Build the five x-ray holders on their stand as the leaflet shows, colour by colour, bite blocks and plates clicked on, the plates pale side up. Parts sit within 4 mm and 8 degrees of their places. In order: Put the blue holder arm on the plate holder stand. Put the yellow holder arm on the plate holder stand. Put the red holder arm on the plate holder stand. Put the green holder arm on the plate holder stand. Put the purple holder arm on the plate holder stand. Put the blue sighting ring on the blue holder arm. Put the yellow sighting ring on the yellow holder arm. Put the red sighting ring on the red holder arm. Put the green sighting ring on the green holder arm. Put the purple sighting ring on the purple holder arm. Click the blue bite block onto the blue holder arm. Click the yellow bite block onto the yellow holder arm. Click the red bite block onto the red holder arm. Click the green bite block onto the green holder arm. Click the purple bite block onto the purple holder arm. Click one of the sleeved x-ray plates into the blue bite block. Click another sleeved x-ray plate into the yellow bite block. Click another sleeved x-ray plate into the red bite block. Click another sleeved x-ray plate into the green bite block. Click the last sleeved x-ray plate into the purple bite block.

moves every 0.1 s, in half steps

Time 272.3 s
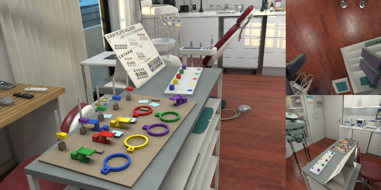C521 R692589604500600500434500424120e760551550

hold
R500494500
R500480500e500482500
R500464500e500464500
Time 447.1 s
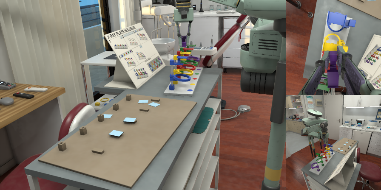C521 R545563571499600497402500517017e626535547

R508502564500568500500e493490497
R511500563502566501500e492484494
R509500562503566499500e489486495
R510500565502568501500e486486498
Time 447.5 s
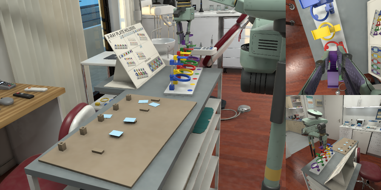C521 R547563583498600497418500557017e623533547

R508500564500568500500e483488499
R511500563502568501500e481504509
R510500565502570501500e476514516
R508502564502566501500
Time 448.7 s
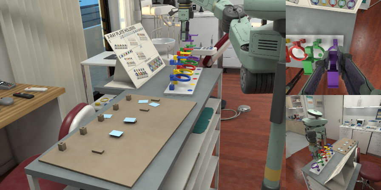C521 R553569630496600500530501595017e596540556

hold
hold
hold
hold
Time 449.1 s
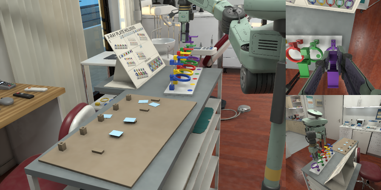C521 R554570631496600501530500595017e596541556

R500516500e511498500
R500528500500498500500
R500530500
R497526501
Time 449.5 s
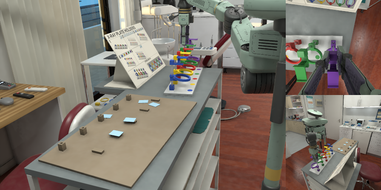C521 R554574631496600501529500596017e599542556

R497522501
R498520499
R500522500
R500524500
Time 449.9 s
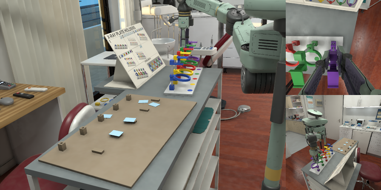C521 R553578631496600502529499596017e601543557

R499524502
hold
R498514504
R498506504
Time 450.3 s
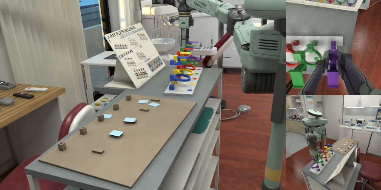C521 R554578631496600502529499596017e602543557

R499496502
R500488500
R500486500
hold
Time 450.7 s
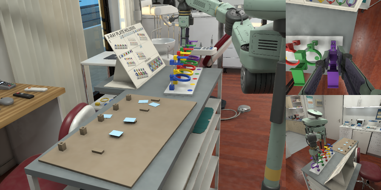C521 R554576631496600501529500596017e600543557

hold
hold
R500508500
R498514499
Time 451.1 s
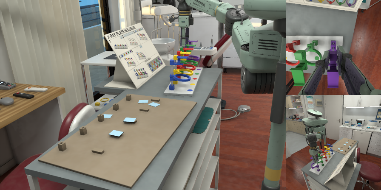C521 R554577631496600501529500596017e600543557

R500512500
R500504500500500500519
hold
hold
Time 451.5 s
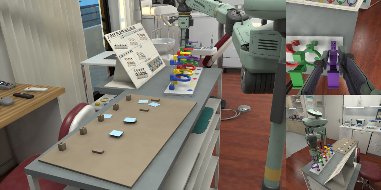C521 R553578631497600501529500596027e601544557

hold
R500500500
hold
hold
hold
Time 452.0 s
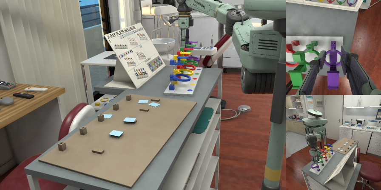C521 R553578631496600501529500596037e601544557

R501474498
R499450493
R480446474502494501500
R460464451500486500500e510472487
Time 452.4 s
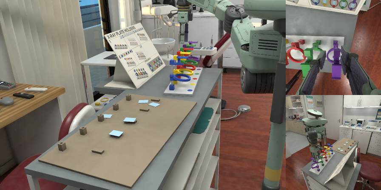C521 R551570628496600502526499596037e599540556

R443486433501468498500e522476488
R435506423499450497500e523488492
R438516424499438497500e516498498
R445518434499432497500e508504501
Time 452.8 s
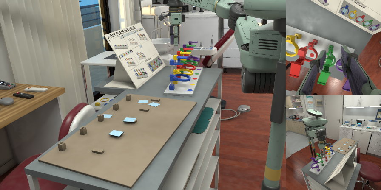C521 R538571612498600501490499599037e603537554

R451518441499430497500e503508503
R450518442501428498503e498510506
R454518444501430498500e496510505
R454520444501428498500e493510506
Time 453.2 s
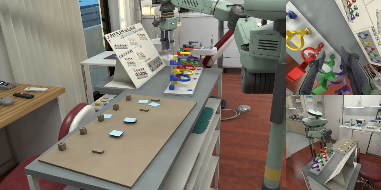C521 R529574600500600501442499581040e603539555

R455520442501430498500e492512508
R456520440501428498500e492514508
R460518440503430499500e493512506
R461518438503430499500e493512506
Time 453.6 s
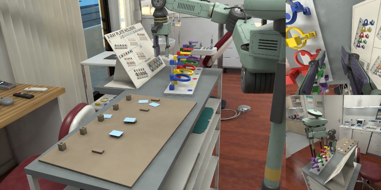C521 R520578587500600504409498541040e602541556

R462518436502430501500e492516508
R462518436502430501500e490516509
R464518435502428501500e490518509
R467518434502428501500e488518508
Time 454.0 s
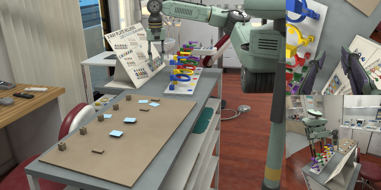C521 R512582574497600505400498490040e600544557

R468518432502430501500e488520508
R469520433501430503500e485522509
R470518431501428503500e485524509
R474518433501430503500e484524508
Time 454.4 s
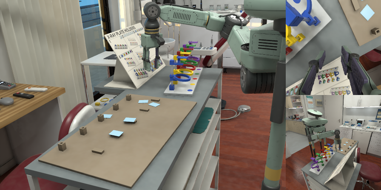C521 R506586559494600504419497441040e597549559

R473518430501430503500e482524508
R475518431501430503500e477524508
R473520424501428503500e473526508
R472520421500432504500e467526506
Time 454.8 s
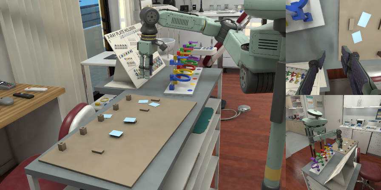C521 R501590544490599502458497409040e592553561

R468526411498440504500e457524504
R466530406499450502500e450520501
R472534421500468500500
R482532445498486499500
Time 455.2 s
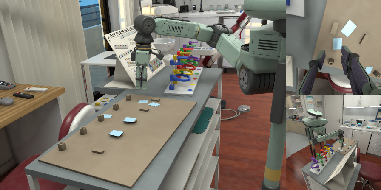C521 R494597526489599498488497401040e583558561

R491520470497496501500
R496508490
hold
hold
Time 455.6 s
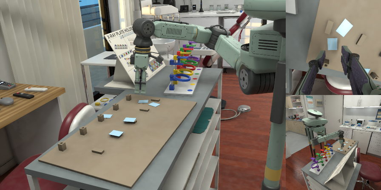C521 R494598524489599498489496401040e581559561

Re505486498
Re512460492
Re516444487
Re518440484
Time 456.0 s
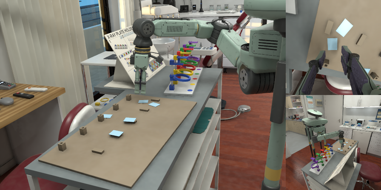C521 R494598524489599498489496401040e583552559

Re512454486
hold
hold
hold
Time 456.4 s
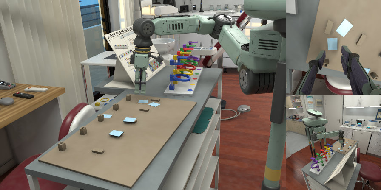C521 R494598524489599497489496401040e585547558

R500520500
R500540500
R499548502
R499542502e500512504
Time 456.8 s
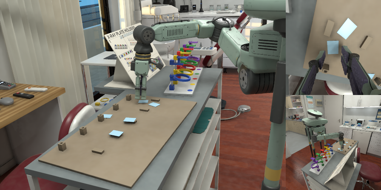C521 R494605524489599497489496401040e584550559

R502530501
R502520501
R500512500
R500506500
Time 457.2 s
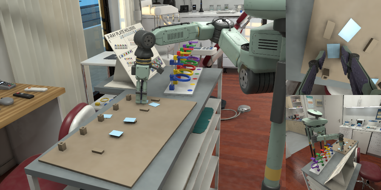C521 R494610524489599498489496401040e585551559

hold
R500504500
R500504500500500500490
hold
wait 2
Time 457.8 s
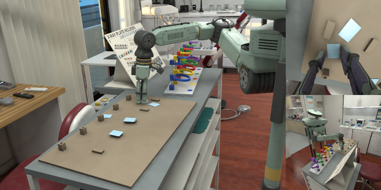C521 R494610524489599498489497401040e585551559

hold
hold
hold
hold
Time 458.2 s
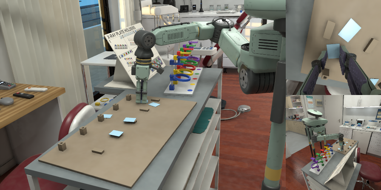C521 R494610524489599498489497401030e585551559

R500504500498500499497
hold
hold
R500502500500500500496
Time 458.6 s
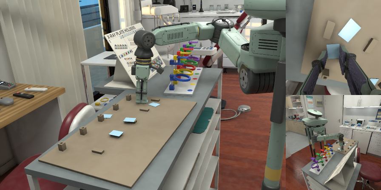C521 R494610524489599498489496401030e584551559

R500494500500500500509
R504472502500500500490
R511446505
R524424510500504500509
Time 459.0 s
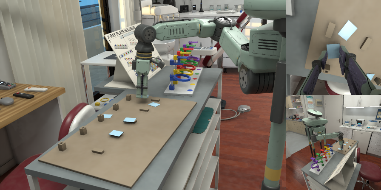C521 R495602525489599498489496401030e586549559

R536412517500506500490e533490499
R548414524499510502497e546494500
R559420531499512502500
R568424535500514500490
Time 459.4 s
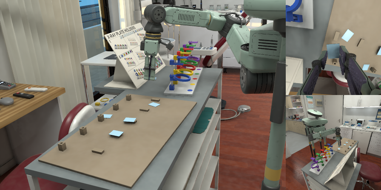C521 R506584530487599498481496402029e596546558

R572430536500514500490
R573438539500514500490
R576440542502514501500e573482481
R579440544502514501500e580472470
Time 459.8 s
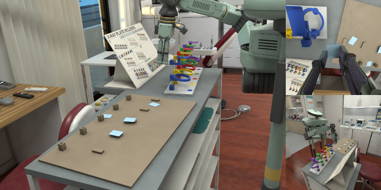C521 R521571539485599501471496404029e611544556

R580442542500514500510e578474468
R576452540500512500500e566492476
R574464540500508500497e558504481
R559488531500504500494e544514488
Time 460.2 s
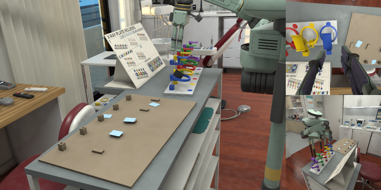C521 R537562547484599502465496407038e626541551

R537508520e531516493
R515514511
hold
hold
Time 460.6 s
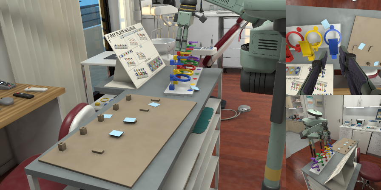C521 R540563549484599502464496407029e630544550

hold
hold
hold
R526500496502496501500
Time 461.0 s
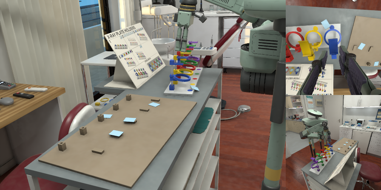C521 R541563549485599502465496407029e630544550

R551502491503490503509e552514478
R567508491508482508500e576518464
R567516491511474509500e587520452
R558530492511470509500e588524446
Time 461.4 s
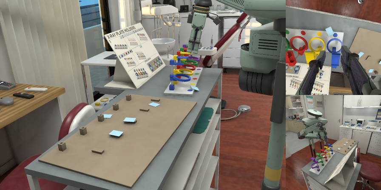C521 R552565547480598505476500403038e645548543

R550544495511468511500e578544454
R531556498510468513500e555572477
R518564503510468513500e541590491
R507568505508470512500
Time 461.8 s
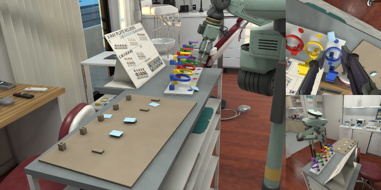C521 R560578547468595507502508400038e658561537

R500570506508470512500
R494576510508474512500
R492580514506478511500e508592490
R488572512502486505500e506564492
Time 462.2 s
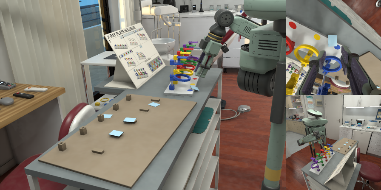C521 R559594550459591504519513403038e661582536

R489556511
R493530506
hold
R500500500
hold
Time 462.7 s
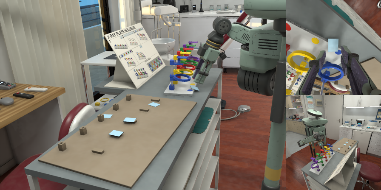C521 R557600551460591504520513403038e661587536

R497502501
R492518503498502504500
R486534503498502506500
R484538502
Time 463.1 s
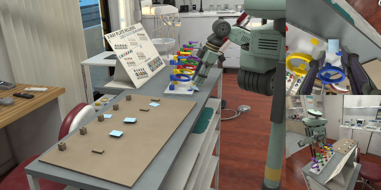C521 R556603551458591503519512403038e660591536

R487530501
R489522500
R493516501
R496508500
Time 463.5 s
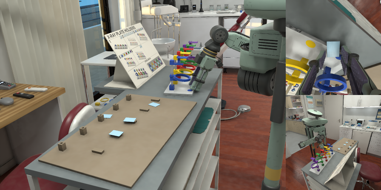C521 R554608551457590503519512403038e659594536

R498502499499500502500
R500500500
R500500500500500500490
R500500500
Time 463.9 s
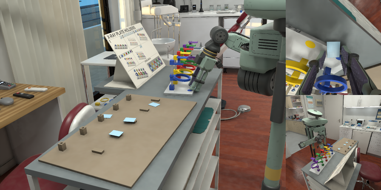C521 R553609551457590503518512402038e659595536

R500500500
hold
hold
hold
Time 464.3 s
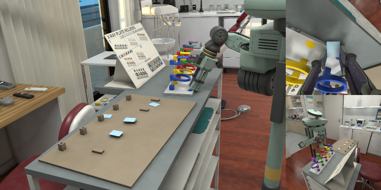C521 R553609551457590503519512403030e659595536

R511472500e507480499
R522442498e515462495
R528418494e512452498
R525408493500502500500e506444502
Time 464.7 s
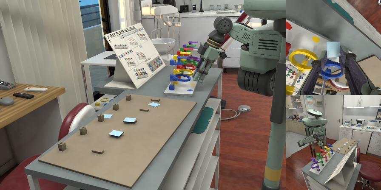C521 R558596550457590504518513402030e661588535

R516408492499508493500e497420512
R510412491495516487500e488400514
R504422491491524481500e476390516
R499430493490528478500e469388513
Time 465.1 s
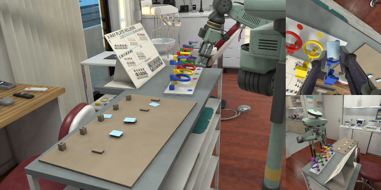C521 R560578549467594505506507400030e659569538

R493436495488530476500e461388510
R484440496488530478500e454394507
R471448497487530479500
R459458500486530481500
